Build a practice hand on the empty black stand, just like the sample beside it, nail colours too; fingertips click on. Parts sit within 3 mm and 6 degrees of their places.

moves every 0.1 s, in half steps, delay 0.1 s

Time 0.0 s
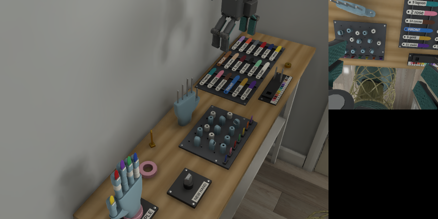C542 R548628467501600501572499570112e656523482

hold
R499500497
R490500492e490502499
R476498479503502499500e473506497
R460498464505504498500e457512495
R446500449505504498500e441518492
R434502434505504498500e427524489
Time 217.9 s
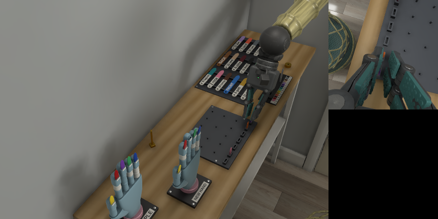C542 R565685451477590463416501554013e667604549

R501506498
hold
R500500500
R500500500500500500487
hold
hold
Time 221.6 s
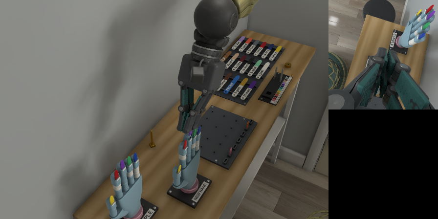C542 R512633387476590463416500554002e604572499

R500512500
R498512499
R500510500
R500510500
R500512500
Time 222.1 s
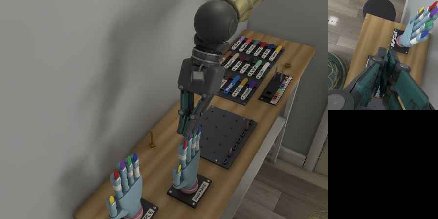C542 R512636387476590463416500554002e603573500

R500512500e497510503
R500512500e497510503
R500508500e497504501
Re499500502
R500500500
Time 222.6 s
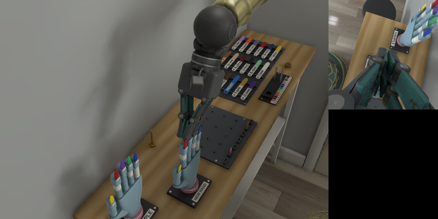C542 R512638387476590463416500554002e603575500

R500500500
hold
hold
hold
hold
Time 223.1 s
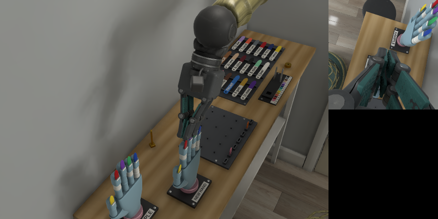C542 R512638387476590463416500554002e603575500

R500500500500500500510
R500500500500502500507
hold
R501498498500500500500
hold
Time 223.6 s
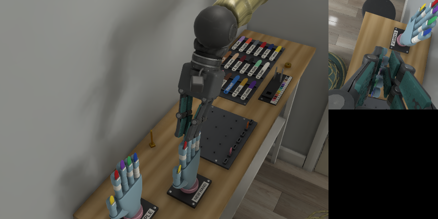C542 R512638387476590463416500555013e603574500

R500500500
hold
hold
hold
hold
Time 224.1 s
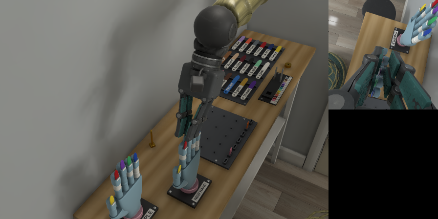C542 R512638387476590463416500555013e603574500

R500482500500500500540
R501466498500502500540
R506466496503518499540
R510478495506536496540e522434463
R513488492507548492540e523422449
